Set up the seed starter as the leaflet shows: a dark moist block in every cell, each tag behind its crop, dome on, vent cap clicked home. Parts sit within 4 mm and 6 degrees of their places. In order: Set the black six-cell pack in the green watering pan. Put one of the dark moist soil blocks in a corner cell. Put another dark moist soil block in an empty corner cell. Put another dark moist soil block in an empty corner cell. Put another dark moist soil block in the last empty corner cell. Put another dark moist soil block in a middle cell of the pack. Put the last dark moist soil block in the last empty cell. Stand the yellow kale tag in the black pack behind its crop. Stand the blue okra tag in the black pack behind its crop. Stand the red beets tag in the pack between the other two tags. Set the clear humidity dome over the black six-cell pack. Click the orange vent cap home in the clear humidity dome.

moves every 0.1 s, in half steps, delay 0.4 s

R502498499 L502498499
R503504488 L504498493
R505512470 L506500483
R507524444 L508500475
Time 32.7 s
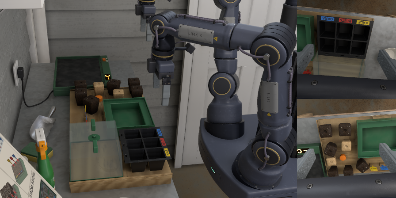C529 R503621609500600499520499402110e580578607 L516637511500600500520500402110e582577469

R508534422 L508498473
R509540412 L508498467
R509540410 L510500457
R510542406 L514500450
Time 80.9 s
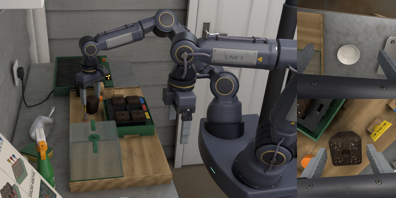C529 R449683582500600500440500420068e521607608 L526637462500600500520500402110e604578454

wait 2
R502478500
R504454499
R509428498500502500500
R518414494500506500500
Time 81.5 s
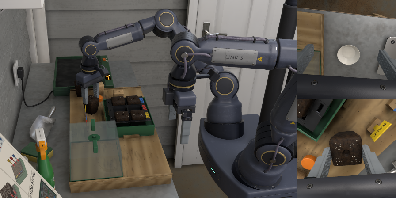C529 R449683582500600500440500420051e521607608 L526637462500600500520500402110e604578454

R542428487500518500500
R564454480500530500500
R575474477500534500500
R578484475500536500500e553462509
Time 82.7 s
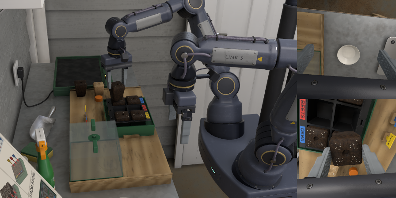C529 R478661573500600500410500456051e547586608 L526637462500600500520500402110e604578454

R515512495
hold
hold
hold
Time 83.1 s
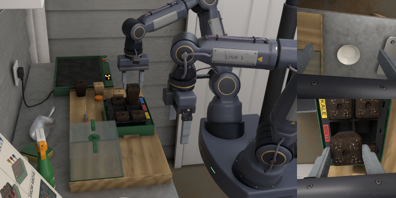C529 R493661568500600500402500478051e558582607 L526637462500600500520500402110e604578454

hold
R502514500
R504534501
R504550501498500500500
R502554500
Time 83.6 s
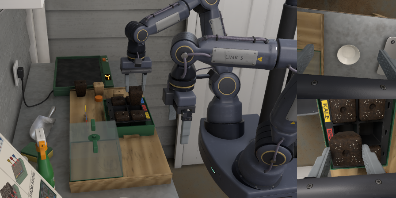C529 R495662567500600500402500481051e558581607 L526637462500600500520500402110e604578454

R502548500
R502542500
R502532500
R502524500
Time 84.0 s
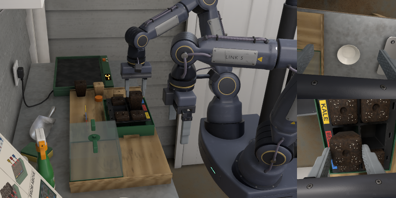C529 R495669568500600500402500481051e556582607 L526637462500600500520500402110e604578454

R504512501
hold
R502498500
hold
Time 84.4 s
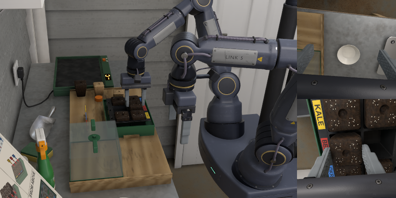C529 R495679568500600500402500481051e552584607 L526637462500600500520500402110e604578454

hold
hold
R502498500500500500517
hold
hold
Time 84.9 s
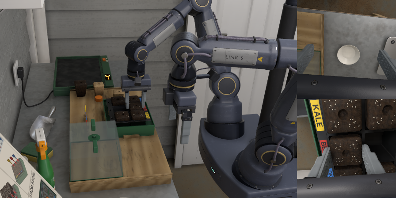C529 R495681568500600500402500481051e551584607 L526637462500600500520500402110e604578454

hold
hold
hold
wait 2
R502478500
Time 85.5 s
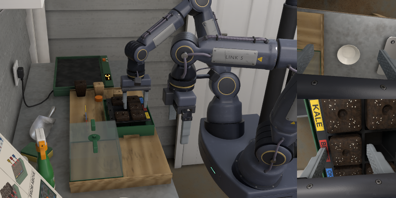C529 R495681568500600500402500481068e551584607 L526637462500600500520500402110e604578454

R497456503
R477444519501500502500
R456444537
R438464553501498502500
R426486562501498504500e468520515
R420496567501498504500
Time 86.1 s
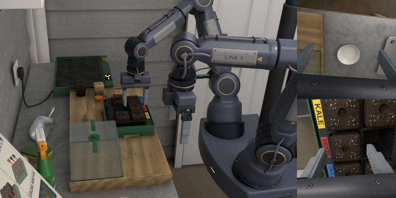C529 R494675569500600500402500481068e554583607 L526637462500600500520500402110e604578454

R420498567501498504500
R421498565503498505500
R421498563503500507500
R421498565
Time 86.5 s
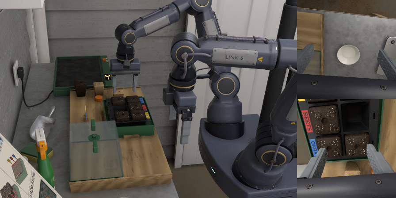C529 R482668578498600500402498480068e551585609 L526637462500600500520500402110e604578454

R423498566501498504500
R420500567503498505500
R421498565503498507500
R422498562
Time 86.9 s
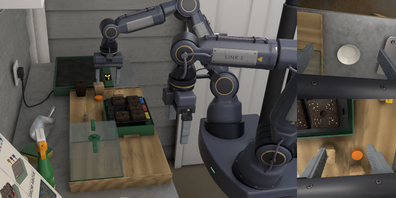C529 R463668593495600501402495479068e540591611 L526637462500600500520500402110e604578454

R426498560501500504500
R444498544501500504500
R462496530503498505500
R482496514
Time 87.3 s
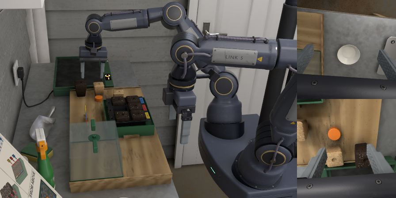C529 R446668608492600502403493478068e528601612 L526637462500600500520500402110e604578454

R495498503
hold
hold
R504512499499500496500
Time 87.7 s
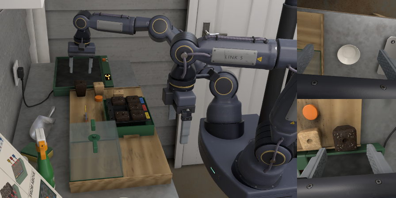C529 R433668619490599502403490477068e517614610 L526637462500600500520500402110e604578454

R506528499496500491500
R506546499497500487500
R506554499497500487500
R505548497498500491500
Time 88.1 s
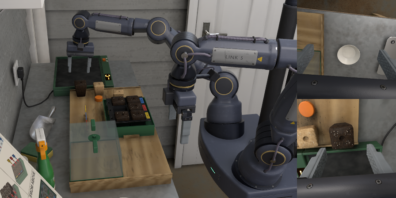C529 R432668619489599503403490477068e516615609 L526637462500600500520500402110e604578454

R504530499499500496500
R504514499
hold
hold
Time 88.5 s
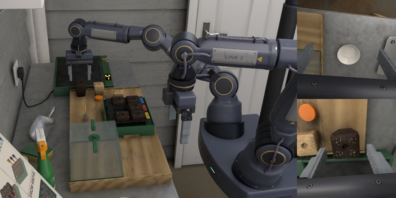C529 R432679619499600500403499477068e511622608 L526637462500600500520500402110e604578454

R502498499
R502498499500500500477
hold
hold
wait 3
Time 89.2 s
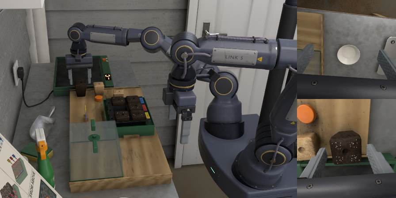C529 R433682619500600500403500477068e510625609 L526637462500600500520500402110e604578454

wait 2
R508478494
R516456485
R536446461e535442510
R558448438
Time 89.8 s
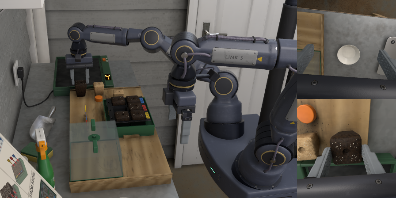C529 R433682619500600500403500477051e510625609 L526637462500600500520500402110e604578454

R571452425500502500500
R573460419
R573464419498502500500
R572466423498502500500
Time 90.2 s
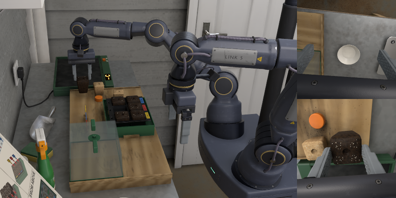C529 R438674613500600500403500477051e514618609 L526637462500600500520500402110e604578454

R572464421
R570466420500502500500
R572466421500504498500
R572468421e539472491
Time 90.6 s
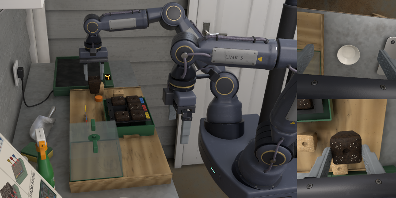C529 R453665596500600500402500478051e529600610 L526637462500600500520500402110e604578454

R570476422498502500500e534478494
R566490429
R547512451
R523530475
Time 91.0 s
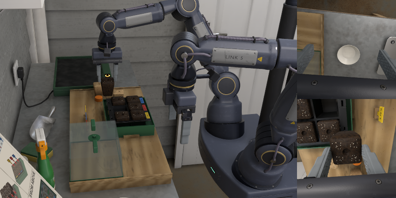C529 R469658578500600500402500480051e540590606 L526637462500600500520500402110e604578454

R506524493
hold
hold
hold
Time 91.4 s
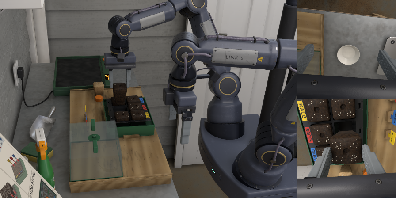C529 R480658565500600500402500481051e546585605 L526637462500600500520500402110e604578454

R502498500
R502502500
R502514500
R502530500500502500500
R502544500
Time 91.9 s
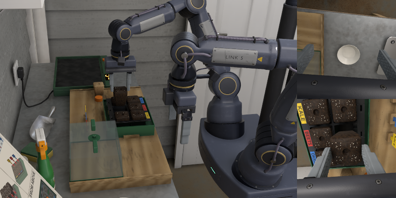C529 R480661565500600500402500481051e546586605 L526637462500600500520500402110e604578454

R502550500
R502546500
R502538500
R502528500
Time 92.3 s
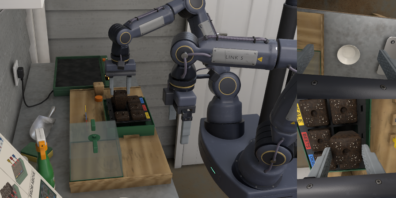C529 R480666565500600499402500482051e545586605 L526637462500600500520500402110e604578454

R502522500
hold
R502502500
hold
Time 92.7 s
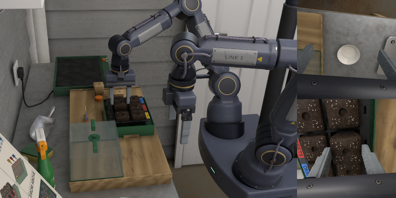C529 R480676565500600499402500482051e541588605 L526637462500600500520500402110e604578454

hold
R502498500500500500517
hold
hold
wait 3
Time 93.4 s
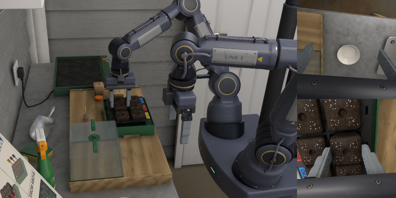C529 R480678565500600500402500482051e541589604 L526637462500600500520500402110e604578454

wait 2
R494480501
R479464501
R448464504
R418476507e445534489
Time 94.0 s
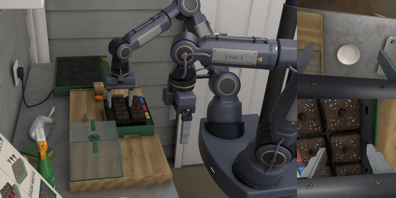C529 R480678565500600500402500482068e541589604 L526637462500600500520500402110e604578454

R404486508e432546484
R405492508e433548478
R426494507e446542477
R450498504e463530481
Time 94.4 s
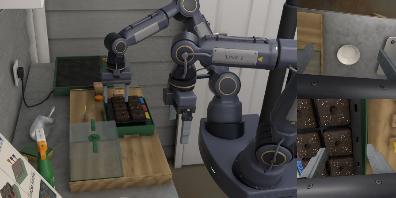C529 R474672565500600499402500482068e538590603 L527637462500600500520500402110e604578454

R477498503e482516490
R494498501501500502500e493506496
hold
hold
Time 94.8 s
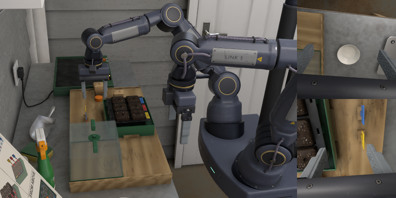C529 R454670567501600499402501482068e525600599 L526637462500600500520500402110e604578454

R492516498500502500460
R482534498
R480552497
R484558498
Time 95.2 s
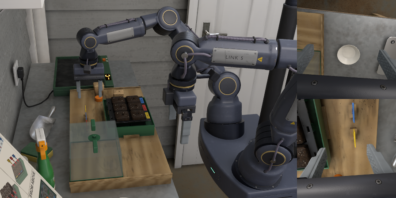C529 R451670567500600500402500482068e522601598 L526637462500600500520500402110e604578454

R492552500
R498542500
R502522500
hold
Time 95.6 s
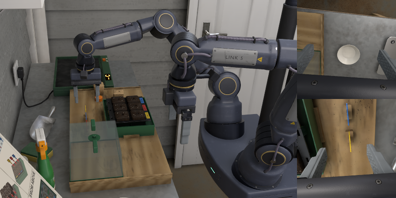C529 R448677567500600500402500483067e519605597 L526637462500600500520500402110e604578454

hold
hold
R502498500500500500472
hold
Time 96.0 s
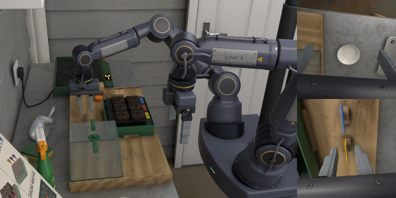C529 R446687566500600500402500483028e516609597 L526637462500600500520500402110e604578454

hold
hold
hold
hold
hold
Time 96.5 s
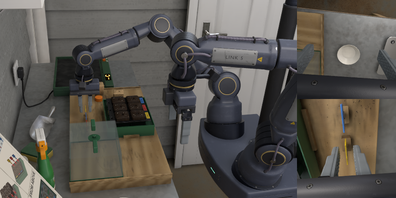C529 R446686567500600500402500483016e516608597 L526637462500600500520500402110e604578454

hold
R502476500
R504450499
R517426490
R534418479
R561436461e538458503
